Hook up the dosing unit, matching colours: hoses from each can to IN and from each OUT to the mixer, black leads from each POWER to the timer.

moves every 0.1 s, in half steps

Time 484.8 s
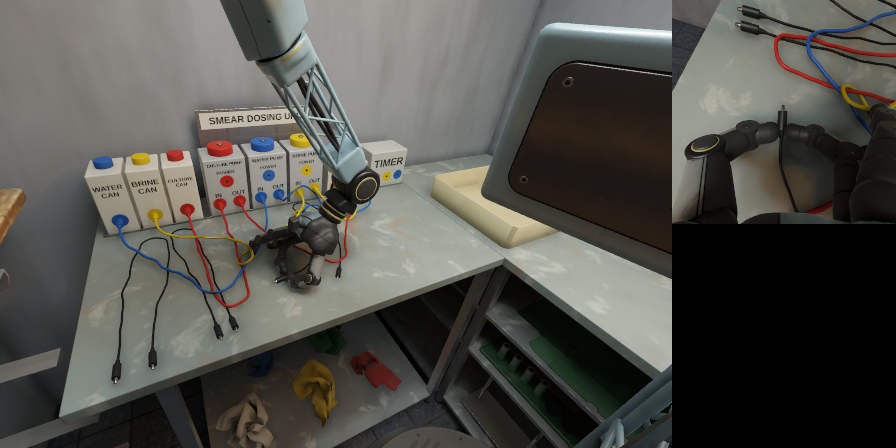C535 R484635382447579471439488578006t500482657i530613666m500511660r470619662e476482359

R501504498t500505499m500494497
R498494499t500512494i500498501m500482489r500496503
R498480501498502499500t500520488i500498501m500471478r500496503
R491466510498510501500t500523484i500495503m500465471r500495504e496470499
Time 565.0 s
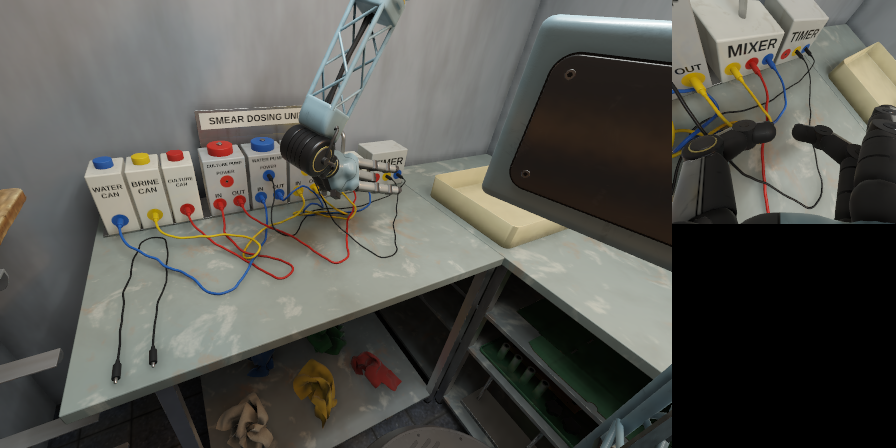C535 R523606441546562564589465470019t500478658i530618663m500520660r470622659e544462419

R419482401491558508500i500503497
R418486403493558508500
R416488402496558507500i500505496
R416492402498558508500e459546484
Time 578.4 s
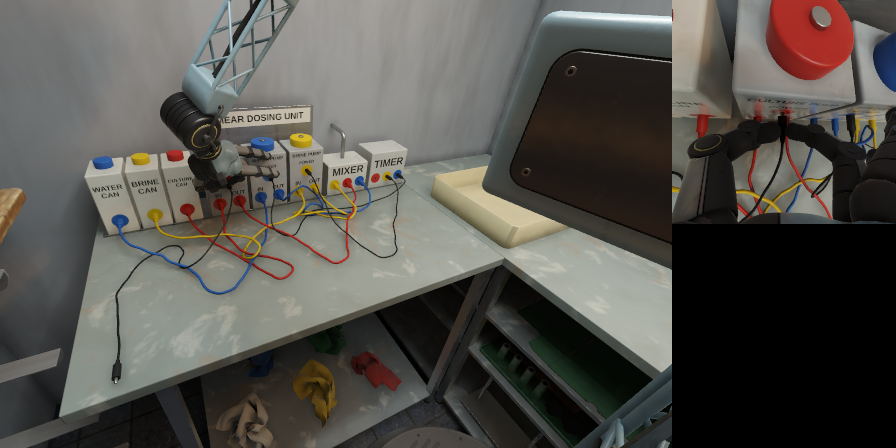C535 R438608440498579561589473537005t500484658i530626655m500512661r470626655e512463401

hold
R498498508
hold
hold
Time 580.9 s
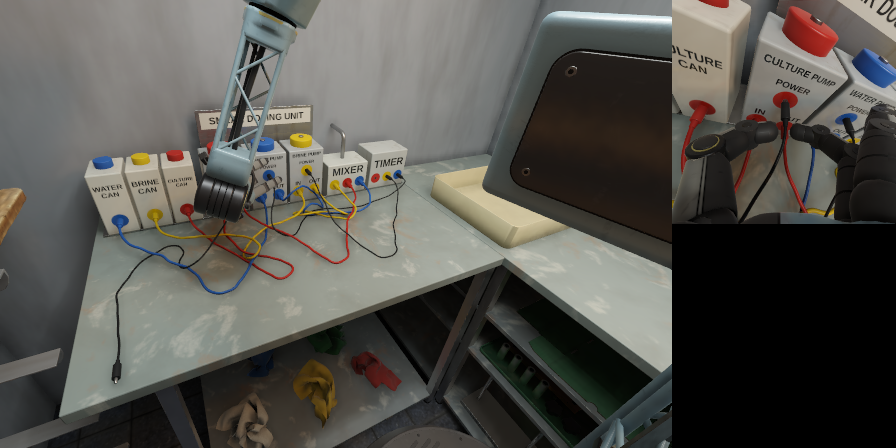C535 R441611436477543587585465540013t500481658i530616665m500517661r470625656e500474392

Rt500502500i500509492m500497499
Rt500505500m500494499
hold
Rt500505500m500495500
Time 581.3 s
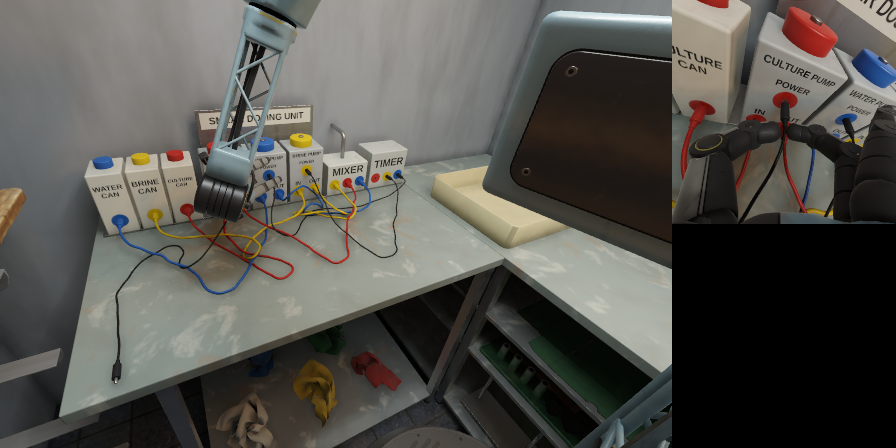C535 R441611436477543587585465540005t500485658i530620661m500512660r470625657e500474392

Rt500504500m500495500
Rt500504500m500495500
Rt500504500m500495500
Rt500505499m500499499
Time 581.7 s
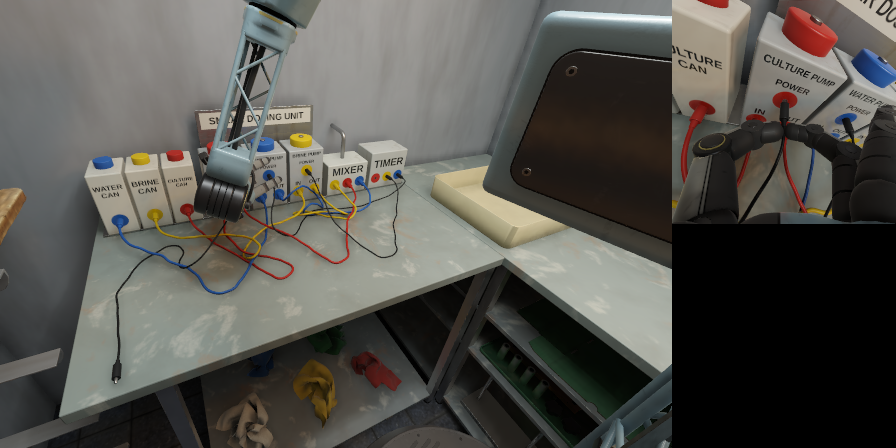C535 R441611436477543587585465540000t500487659i530620661m500510661r470625657e500474392

Rt500505496i500504496m500491495r500499501
Rt500507495i500502499m500487493r500496503
R499498502t500505497i500500499m500490495r500495504
R499496504t500505496i500499501m500489494r500495505
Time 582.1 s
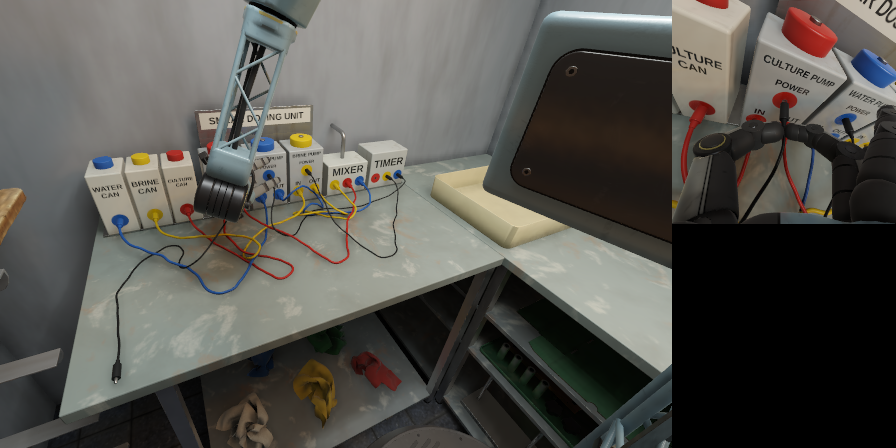C535 R441611436477543587585465540000t500488658i530620661m500510661r470620660e500474392

R498494506t500506496i500496503r500492506
R498496508i500493505m500488494r500492506
R495498511t500507496i500496503m500487493
R493498517i500496502
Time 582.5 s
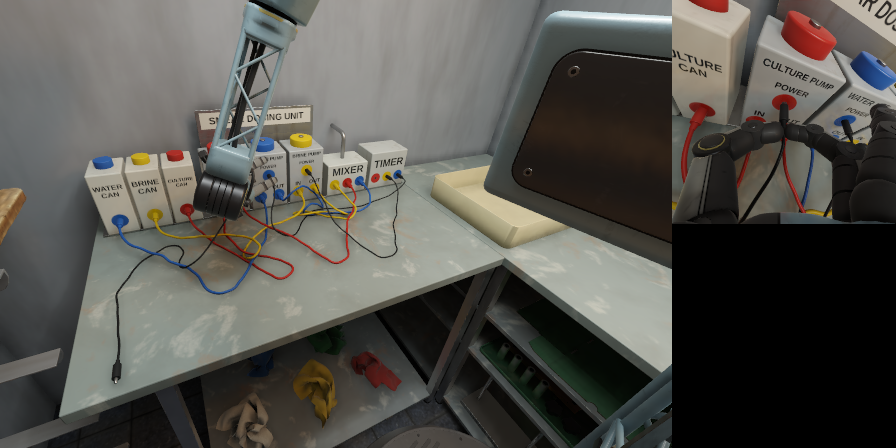C535 R441610437477543587585465540000t500487658i530614665m500510660r470613666e500474392

R494496519t500508496i500498501m500486493
R493496525t500509495m500485492
R492498527i500499501
R491496524
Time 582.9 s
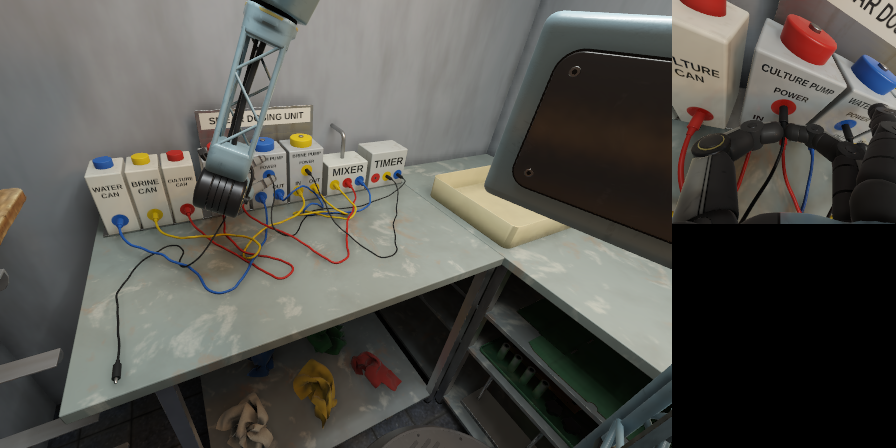C535 R440610438477543587585465540000t500487658i530612666m500510660r470612667e500473392

R492496519t500510495m500483491r500499501
R494500521
R495502524t500511494i500499501m500482490r500498501
R495500524
R493498523t500512494i500498501m500480489r500498501
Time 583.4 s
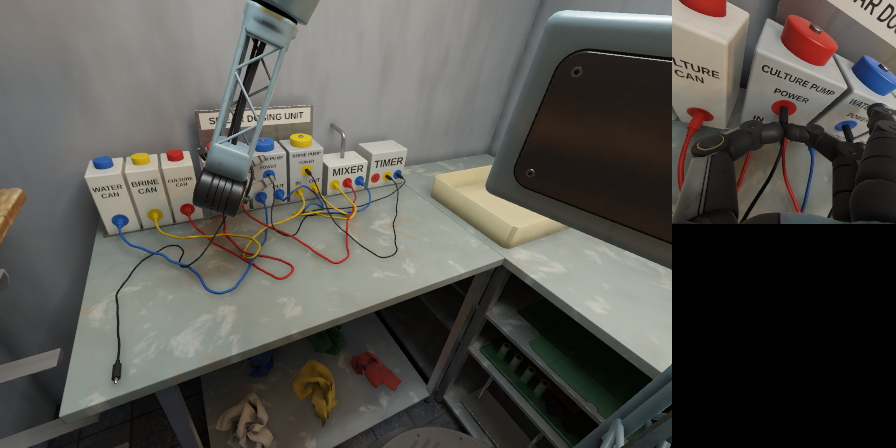C535 R440610439477544587584465540001t500487657i530611667m500510659r470610668e500473392

hold
Rt500513493i500498501m500479488r500499501
R497500516
R500500508t500514493i500498501m500478487r500498501
R500500506
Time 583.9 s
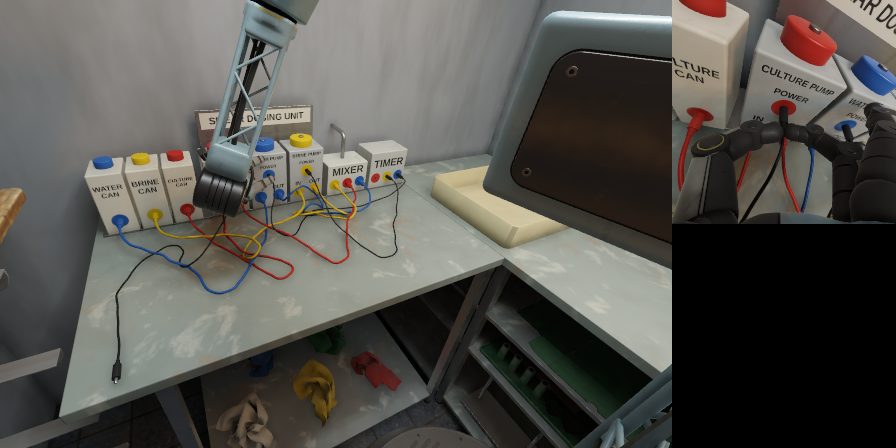C535 R440609439477543587585465540000t500487658i530608669m500510660r470608669e500473392

Rt500515491i500498501m500477485r500498501
hold
Rt500516491i500499501m500476484r500499501
hold
R503502505t500510493i500504498m500483489r500504498
R503502503t500500498i500512492m500497496r500512492
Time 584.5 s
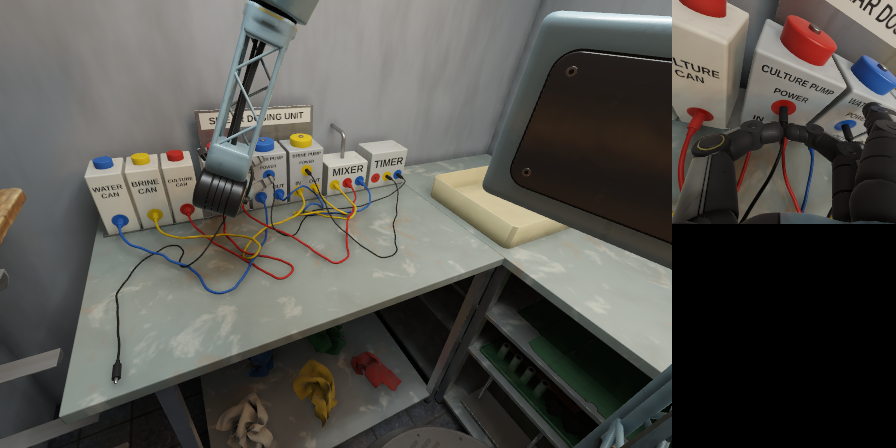C535 R440610438477543587585465540000t500487658i530609669m500510660r470609669e500473392

Rt500492500i500515489m500508499r500515489
R501500502t500491501i500514489m500511501r500512490
Rt500491501i500508493m500512501r500508493
R499496496t500495500m500505501
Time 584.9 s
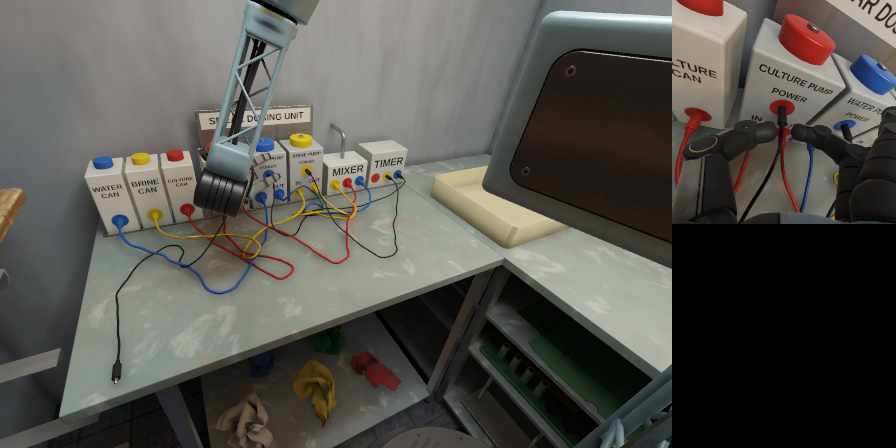C535 R440610439477543587585465540016t500479658i530623658m500519660r470622659e500473392

R499484483498504499500t500499500
R498472470498510499500m500499500
R501472454494526500500
R505476441488544499500
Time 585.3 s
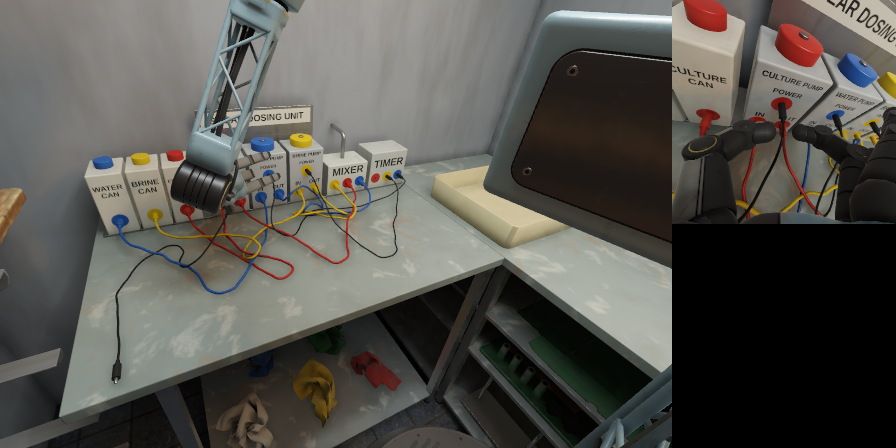C535 R440604431489546588590466529019t500478658i530625657m500520660r470624657e499470390

R505484433485558500500e482514482
R507490427483568501500
R508496423482572503500
R506496423482574505500
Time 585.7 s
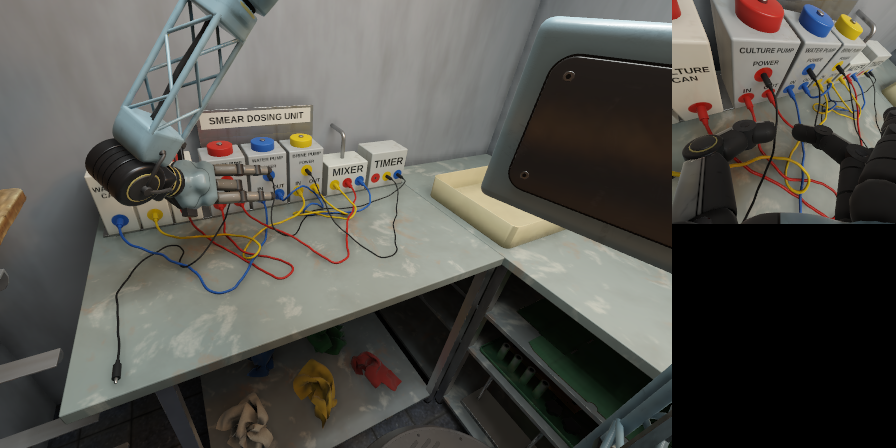C535 R443603415529557577594469487018t500478658i530625657m500520660r470625657e495474387

R505498424485574508500
R504500428487574509500
R500502427489574509500
R498502429493574510500
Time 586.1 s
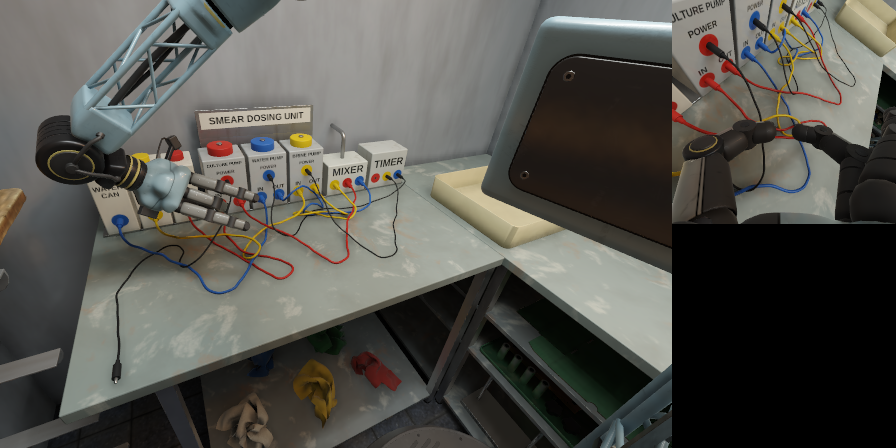C535 R444603398559566546576473441018t500478658i530625657m500520660r470625657e492484383

R494506427495574509500
R492508429497574510500
R489510430500576508500
R487512432500576506500
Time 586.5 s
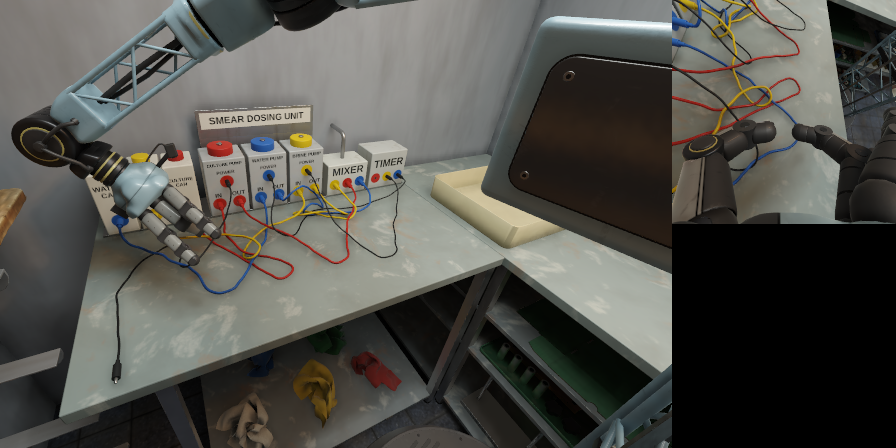C535 R442604383569571514542477412018t500478658i530625657m500520660r470625657e491493381

R481516430503576505500
R477518431503576503500e516544503
R473520429504574501500e519544506
R472522431504574501500
